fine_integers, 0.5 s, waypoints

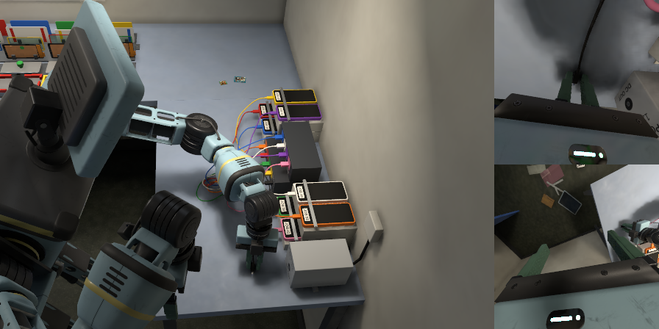R 420 -248 382, 0 0 -100, 0 100 0, 110. L 575 16 19, -1 -26 -97, 100 0 -1, 17. Base. Camera 523 -656 1184, 0 67 -74, 100 7 7
41992,-24847,38182,-16,31391,33,11000,57530,1575,1921,20866,20791,-2836,1675,0,0,0

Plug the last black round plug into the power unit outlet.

42002,-24831,38190,2,31410,0,11000,57478,1490,1425,20864,20780,-2823,0,5,-46,-1
